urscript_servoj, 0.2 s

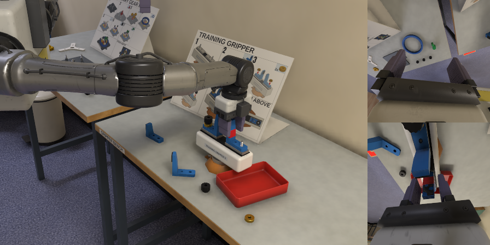R joints 95 24 -106 71 -81 78 -79, 640 -151 146, 0 -1 -100, 82 57 -1, 40. L joints -8 112 17 113 113 -89 28, 392 453 341, 0 0 -100, 0 -100 0, 94. Torso joints 355. Base. Camera 432 -1179 745, 6 87 -49, 100 -6 2
servoj([1.6503, 0.4124, -1.8517, 1.2353, -1.4195, 1.3668, -1.3803]) # right
rq_move(146) # right
servoj([-0.1385, 1.9510, 0.3032, 1.9707, 1.9756, -1.5592, 0.4833]) # left
rq_move(0) # left
set_torso([0.355])
set_base([0.000, 0.000, 0.0000])

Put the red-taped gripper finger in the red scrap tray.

rq_move(227) # right
set_base([0.000, 0.000, 0.0003])
